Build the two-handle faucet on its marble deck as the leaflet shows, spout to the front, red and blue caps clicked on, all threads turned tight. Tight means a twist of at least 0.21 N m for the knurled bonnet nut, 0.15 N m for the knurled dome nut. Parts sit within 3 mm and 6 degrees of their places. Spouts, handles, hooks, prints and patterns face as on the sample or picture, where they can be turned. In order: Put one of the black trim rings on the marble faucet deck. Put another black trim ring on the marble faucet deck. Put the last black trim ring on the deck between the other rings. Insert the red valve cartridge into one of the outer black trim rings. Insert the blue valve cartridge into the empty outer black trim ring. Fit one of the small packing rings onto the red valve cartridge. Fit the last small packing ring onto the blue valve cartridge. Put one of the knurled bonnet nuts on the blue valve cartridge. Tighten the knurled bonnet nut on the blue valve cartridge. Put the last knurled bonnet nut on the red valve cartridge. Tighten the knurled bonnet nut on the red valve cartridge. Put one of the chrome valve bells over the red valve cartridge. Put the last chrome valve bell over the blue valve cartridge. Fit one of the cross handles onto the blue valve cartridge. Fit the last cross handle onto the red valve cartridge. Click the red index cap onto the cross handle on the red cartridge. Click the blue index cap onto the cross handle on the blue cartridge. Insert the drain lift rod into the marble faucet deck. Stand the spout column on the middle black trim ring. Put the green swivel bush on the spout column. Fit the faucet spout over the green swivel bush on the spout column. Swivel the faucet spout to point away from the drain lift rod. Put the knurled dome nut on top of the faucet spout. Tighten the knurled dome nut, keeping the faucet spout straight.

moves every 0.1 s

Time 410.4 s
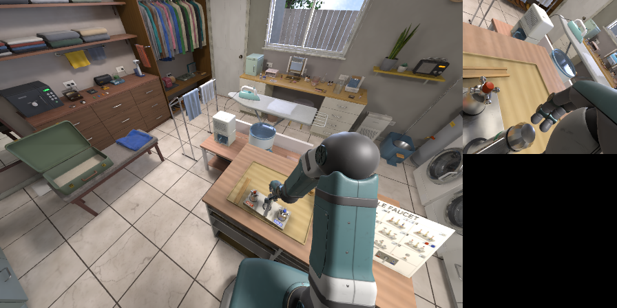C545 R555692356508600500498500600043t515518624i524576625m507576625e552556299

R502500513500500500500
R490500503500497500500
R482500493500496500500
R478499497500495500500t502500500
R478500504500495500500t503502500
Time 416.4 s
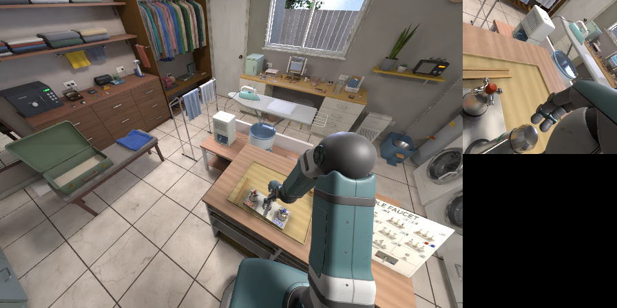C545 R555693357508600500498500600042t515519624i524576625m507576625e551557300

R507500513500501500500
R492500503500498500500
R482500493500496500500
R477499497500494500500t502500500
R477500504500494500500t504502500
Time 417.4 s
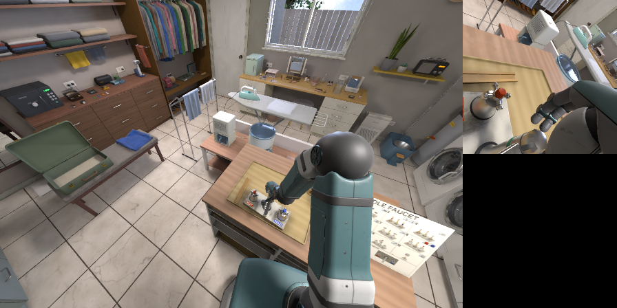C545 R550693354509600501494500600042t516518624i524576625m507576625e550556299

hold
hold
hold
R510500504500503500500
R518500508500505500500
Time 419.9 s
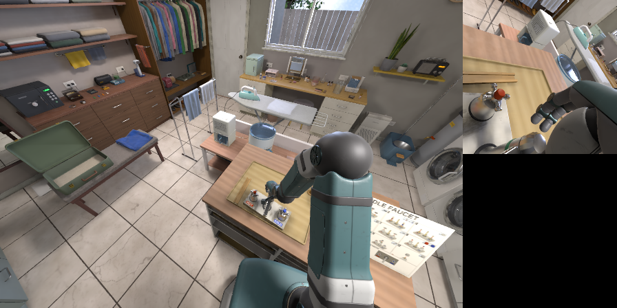C545 R552693356509600500495500600042t516518625i524576625m507576625e550556300

R524500510500506500500
R506500512
R491500502500498500500
R482500493500496500500
R478499497500494500500
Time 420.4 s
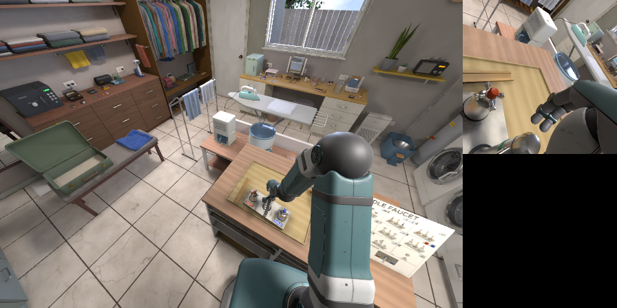C545 R550693357508600500494500600045t513516624i524576625m507576625e550557300

R478500504500494500500t503502500
R487500499
R501500490500501500500t502504500
R519500491500505500500t500501500
R530500499500507500500
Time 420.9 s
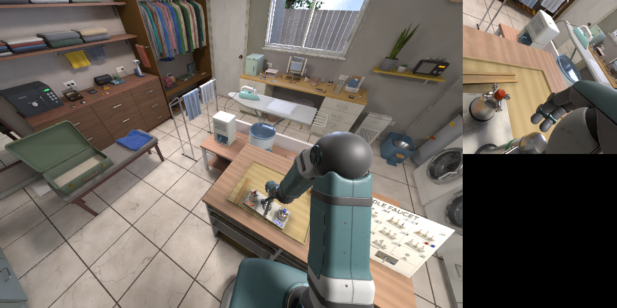C545 R551693356509600500495500600042t516519625i524576625m507576625e550556300

R522501507500505500500
R507501511
R493500503500498500500
R484499495500496500500
R480499498500495500500
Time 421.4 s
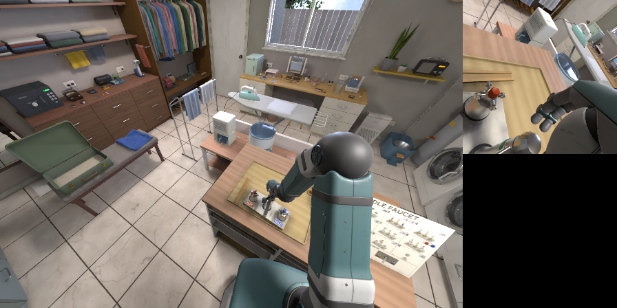C545 R550693357509600500493500600044t514517625i524576625m507576625e550557300

R480500503500495500500
R489501498
R502500490500501500500
R518499492500505500500
R528500500500507500500
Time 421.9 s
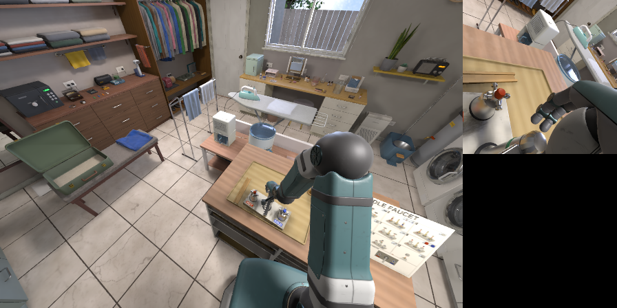C545 R551693355509600500495500600043t515518625i524576625m507576625e550556300

R521501509500505500500
R507500512
R493500503500498500500
R484500494500496500500
R480499498500495500500
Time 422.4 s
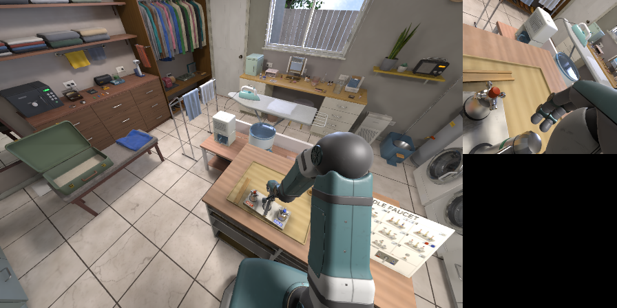C545 R550693357509600500494500600044t515517625i524576625m507576625e551557300

R480500503500495500500
R489500498
R500500490500500500500
R509499490500503500500
R514499495500504500500
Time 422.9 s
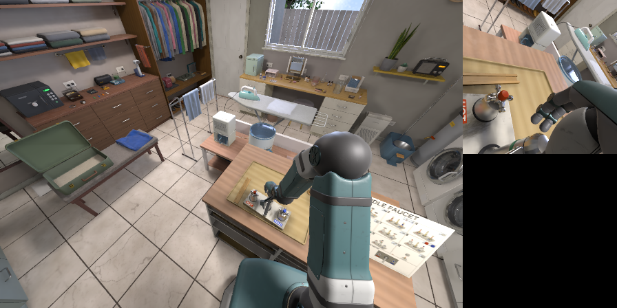C545 R549693355508600500493500600043t515518625i524576625m507576625e549556300

R510500499
R503500500500501500500
hold
hold
R500500500501495496500t500501500i499499500
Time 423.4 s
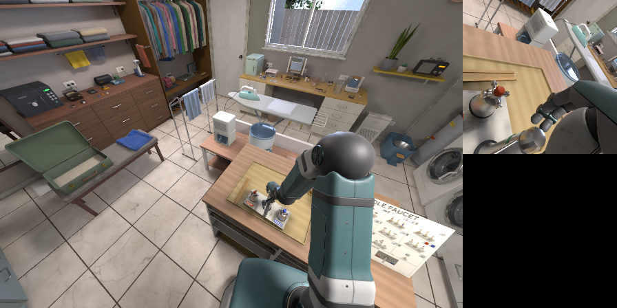C545 R551693354509600501493500600043t515518625i524576625m507576625e550556299

R500500500501490493500m500499500
R499500500501488492500i500499500
R498500499502488491500
R498500499502488491500
R499500499502489492500
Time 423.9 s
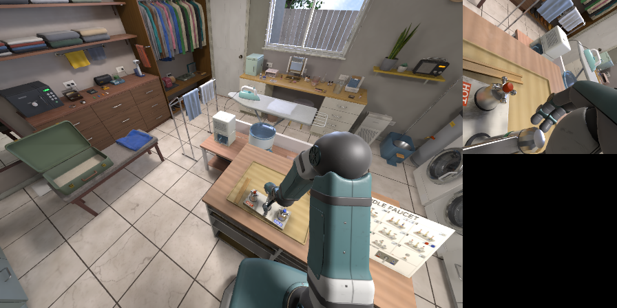C545 R550693354524597508471500596041t515519625i524575625m507575625e549556299

R499501499501493495500
hold
R500500500
hold
Rt500505500i500495500m500496500
hold
Rt500505500i500495500m500495500
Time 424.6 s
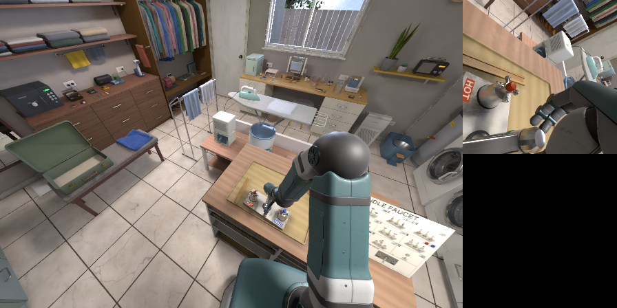C545 R550693354527596509467500595035t515522625i524571625m507572625e549556300

Rt500505500i500495500m500495500
Rt500505500i500495500
Rt500505500i500495500m500496500
Rt500505500i500494500m500495500
Rt500500499i499500500
R500500499t500505499i499496499m500499500
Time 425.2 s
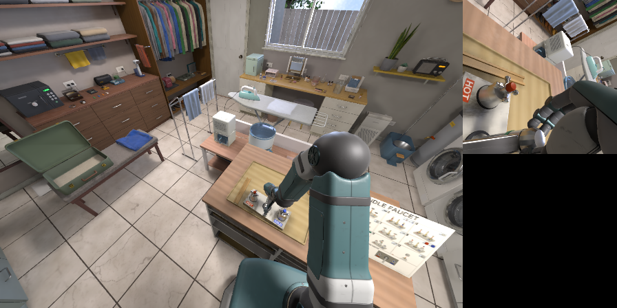C545 R550693354527596509467500595024t515527625i524566626m507565626e549556299

Rt501515495i498492497m500495497
Rt502525492i498487496m499490496
Rt503526491i498486496m499488495
hold
hold
Ri498486495
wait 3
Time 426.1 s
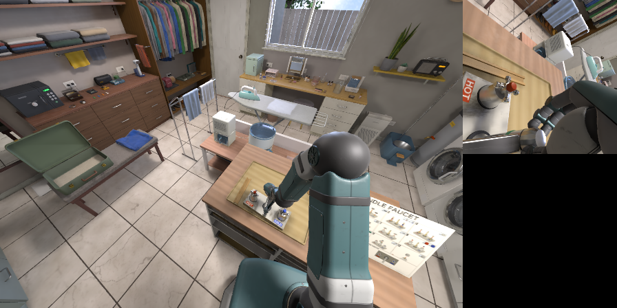C545 R550693354527596509467500595020t515529624i524565625m506565625e549556300

R501499500500501501500
R501499500499506504500
R502499501498511508500
R502499501498514510500
R502499501498515510500
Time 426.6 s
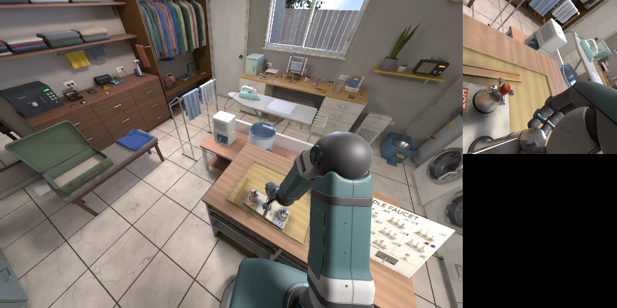C545 R550693354515599503484500599020t515529624i524565625m506565625e549556299

R502499501499514510500
R502499500499514510500
R502499500500515510500
R502500500501515510500
R502500500501514510500
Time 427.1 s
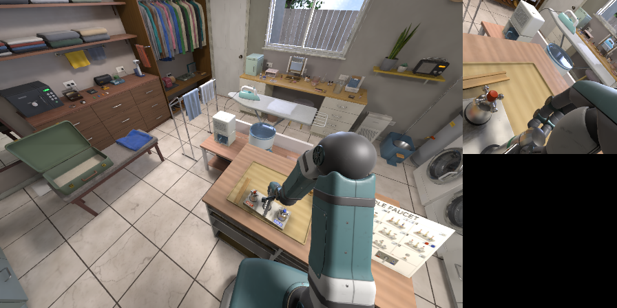C545 R551693354497600501512500599020t515529624i524564625m506564624e551556299

R502500499501514510500
R502500499502514510500
R502500499503514510500
R502500499503514510500
R501500499503513509500
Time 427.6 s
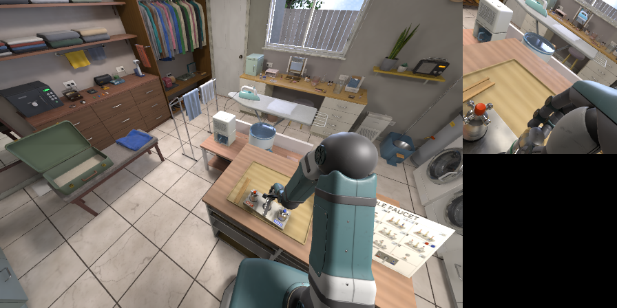C545 R551693354479597508537500593020t516529624i524564625m506564624e553557300

R501500499502508506500
hold
hold
Rt500519494i498490497m500493498
R500500500501501501500t500507498i499497499m500498499
R500500499501502502500t500499500i500501500m500501500
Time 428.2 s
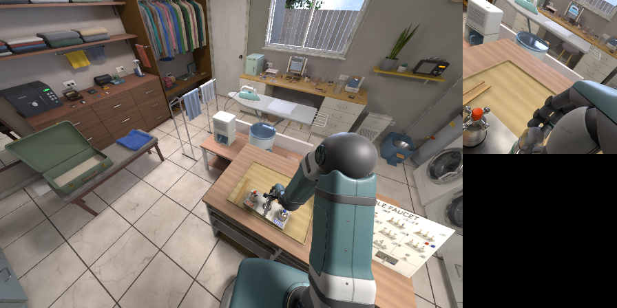C545 R551693354476596511542500591021t516529624i524565625m506564624e553557300

R500500499501503502500t500497500i500503500m500503500
Rt500495500i500505500m500505500
Rt499490500i500509500m500511501
R499499500500500500500t499492500i499508500m500508501
Rt499495500i499504500m501505501
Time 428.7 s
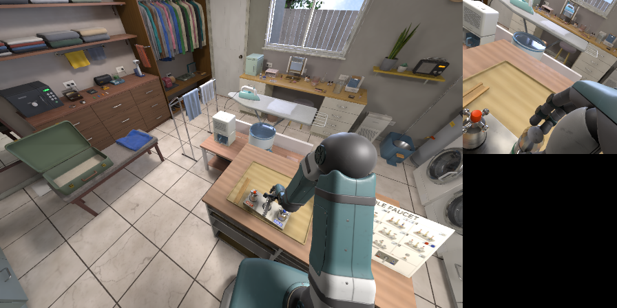C545 R551693354474596513545500589039t515520624i524574626m506574625e553558301

R500500500t500499500
hold
R500500501499497498500i500501500m500501500
R499499501497492494500
R498499501497488492500
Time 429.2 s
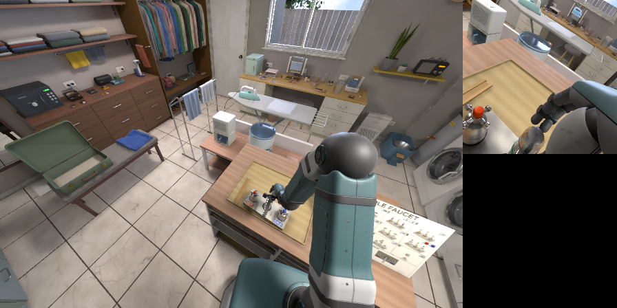C545 R551693354479597508537500593042t515519624i524575626m506575625e553557300

R498499501497487491500t500499500
R499500501497487491500
R499500501497487491500
R504500502498488491500
R513500504499490491500
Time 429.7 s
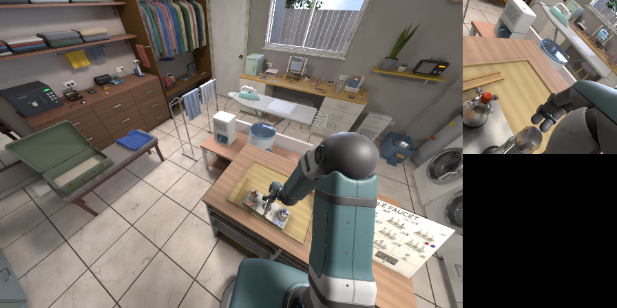C545 R553693355496600501515500599043t515518624i524576626m506576625e552556299

R515501508499494493500
R509501513
R497500509500498499500
R485500498500496500500
R479499497500495500500
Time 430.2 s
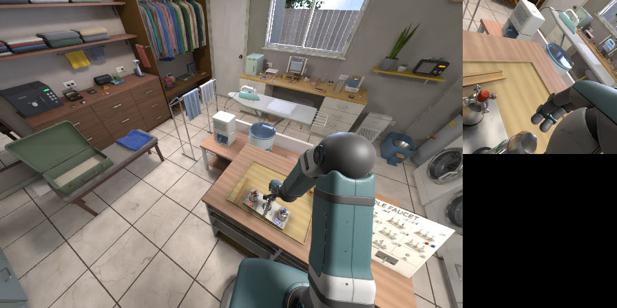C545 R552693357500600500507500600044t513516624i524576626m506576625e552557300

R478499505500495500500t502502500
R483500505500496500500t503503500
R492500495t502505500
R508500489500503500500
R528500491500508500500t500501500
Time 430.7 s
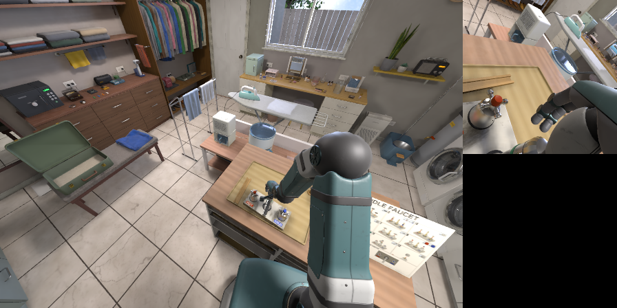C545 R550693356500600500506500600042t516519625i524576626m506576625e550557300

R530500501500508500500
R517501511
R500500510500499500500
R486500498500496500500
R479499496501495500500t501499500
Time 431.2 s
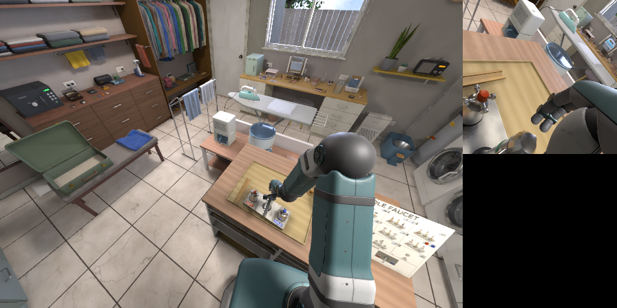C545 R552693357500600500507500600044t512517624i524576626m506576625e552557300

R477499505500495500500
R482500506500496500500t504502500
R492500495
R508500488500502500500t502504500
R526500490500507500500t500501500
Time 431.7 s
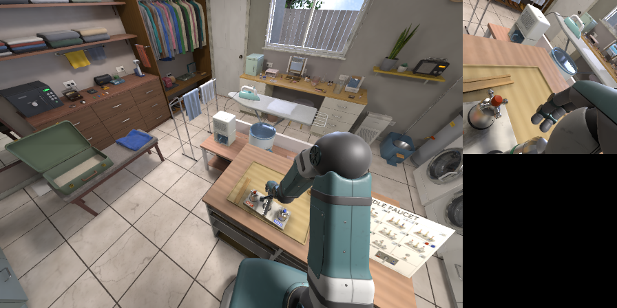C545 R550693356500600500505500600042t516518625i524576626m506576625e550557300

R528500499500507500500t499500500
R516500509
R500500508500500500500
R487500500500497500500
R481500498500495500500
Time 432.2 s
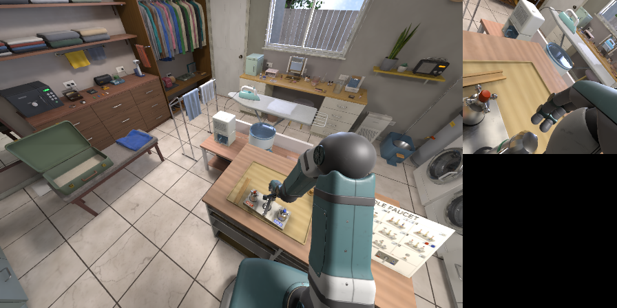C545 R552693357500600500507500600044t514517625i524576626m506576625e552557300

R480500504500495500500
R485500504500496500500
R494500494t501503500
R508499489500502500500
R524499492500507500500t500501500
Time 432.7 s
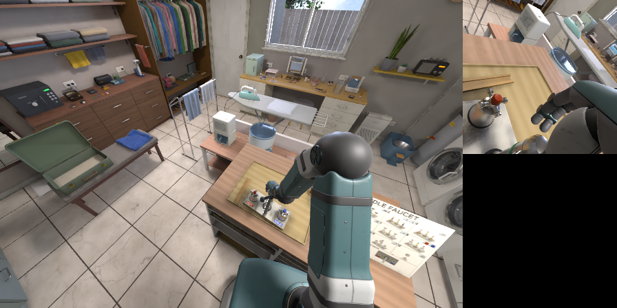C545 R550693355500600500505500600042t515518625i524576626m506576625e550556300

R526500501500507500500
R515501510
R501501509500500500500
R488500500500497500500
R481499497500495500500
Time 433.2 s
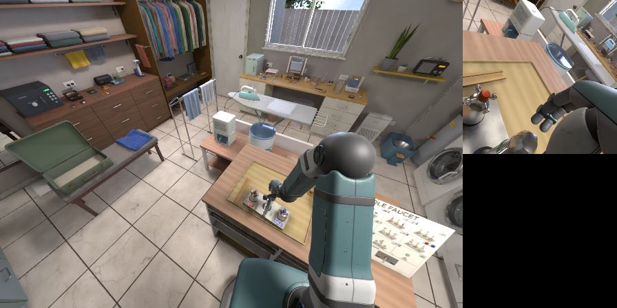C545 R552693357500600500507500600044t513517625i524576626m506576625e552557300

R479499504500495500500
R485500504500496500500t502501500
R494501494500499500500
R504500489t501502499
R511499491500503500500t500501500
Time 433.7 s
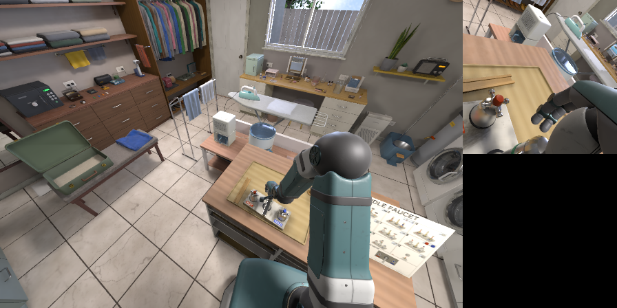C545 R549693355500600500504500600042t515518624i524576626m506576625e549557300

R511499495500504500500
R506500499500502500500
R502500500
hold
hold
R500500500500495496500t500501500i500499500m500499500
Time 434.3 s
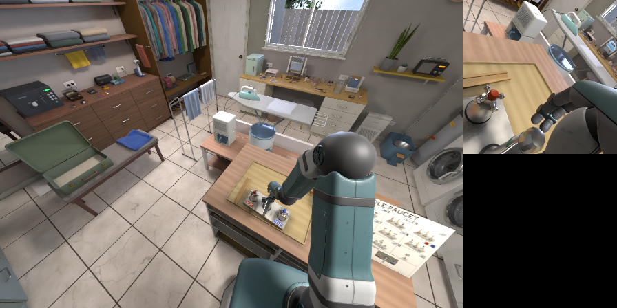C545 R551693354500600500506500600042t515518625i524576626m506576625e551556299

R499500500500489493500
R498500499500487491500
R498500499501487491500
R498500500501487491500
R498500500501487491500
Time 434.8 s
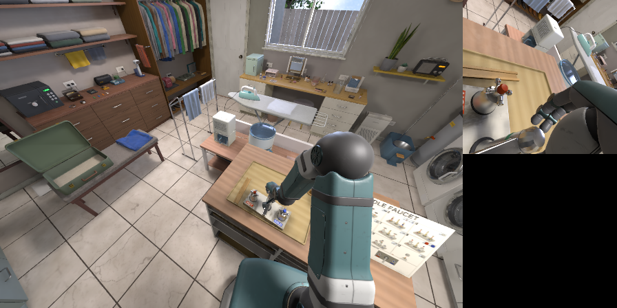C545 R551693354516599503484500599041t515519625i524575626m506575625e550556299

R498500499502487491500
R498501498503488491500
R499501499502493494500
hold
R500500500500500500500
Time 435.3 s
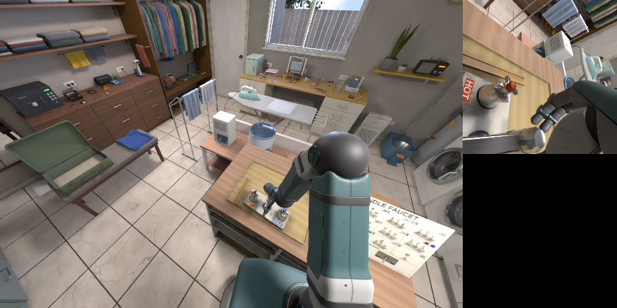C545 R550693354527596509467500595041t515519625i524575626m506575625e549557300

hold
Rt500505500i500495500m500496500
hold
R500500499t500505500i500495500m500496501
Rt500505500i500495500m500496501
Rt500505500i500495500m500495500
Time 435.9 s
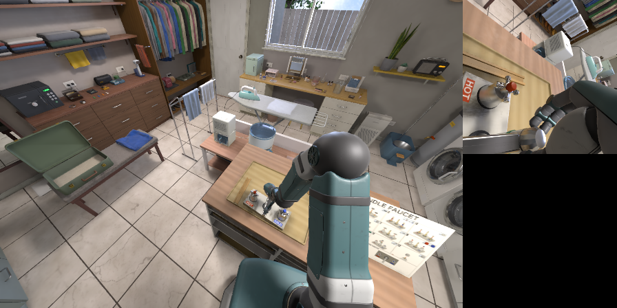C545 R550693354527596509468500595030t516524625i524569626m506570626e549557300

Rt500505500i500494500m500494500
Rt500505500i500499500m500494500
R500500500t500501499i500498499m500499499
R500500500499501501500t500511497i499494498m500496498
R501500500498506504500t501520494i499489497m500492496
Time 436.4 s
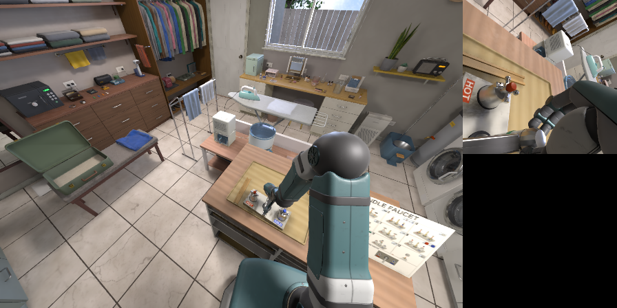C545 R550693354525596508469500595023t515528624i524566625m506566625e549556300

R502499501498511508500t501519494
R502499501498514510500t502518494m499491496
R502499501498514510500t502519494
R502499501499514510500i498490497m499490496
R502499501500514510500t503519494
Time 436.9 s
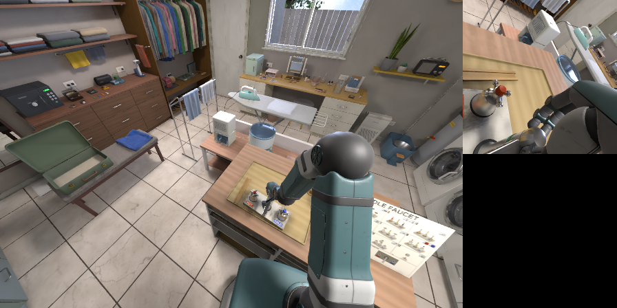C545 R550693354508600501495500600021t515529624i524565625m506565625e550556299

R502499500500515510500t503520494i498490497m500491497
R503499500500515510500
R502499500501514510500
R502500499502514510500
R502500499502514510500
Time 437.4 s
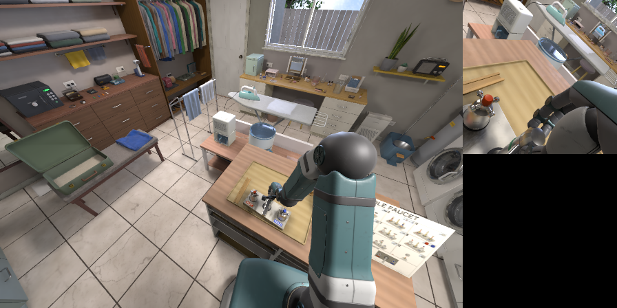C545 R551693354489599503522500597020t516529624i524565625m506565624e552556300

R502500499502514510500
R502500499503514510500t501518494i498491497m500493498
R502500499504513509500
R501500499502508506500
Rt501519494i498490497
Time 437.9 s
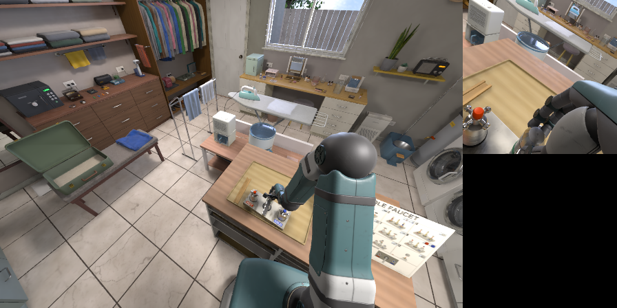C545 R551693354476597510542500591021t516529624i524565625m506565624e553557300

R500499500500500500500t501521493i498489497m500492498
Rt501523492i498488496m500491497
Rt501519494i498490497m500493498
Rt500506498i499497499m500497499
R500499500501501501500t500499500i500501500m500501500
R500499499501502502500t500497500i500503500m500503500
R500500499501503502500t500495500i500505500m500506500
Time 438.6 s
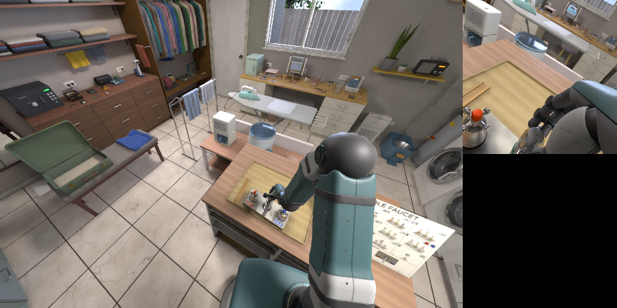C545 R551693354475596512544500590026t516527624i524567626m506567624e553557300

Rt500490500i500509500m500511501
Rt499492500m500507501
Rt499496500i500504500
Rm501500500
hold
R500500501498495496500
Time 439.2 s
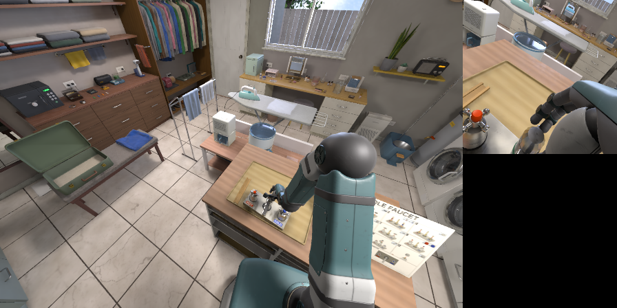C545 R551693354474596513544500590041t515519624i524575626m506575625e553558301

R499499502496489492500
R498499501496486490500
R498499501497486490500
R498500501498486490500
R498500501498486490500
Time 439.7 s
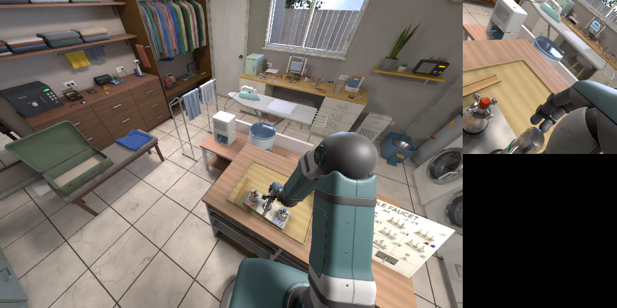C545 R551693354490599503521499598041t515519624i524575626m507575625e552556300

R498500500498486491500
R498500500499486491500
R498500500500486490500
R498500500500486490500
R498500500500486490500
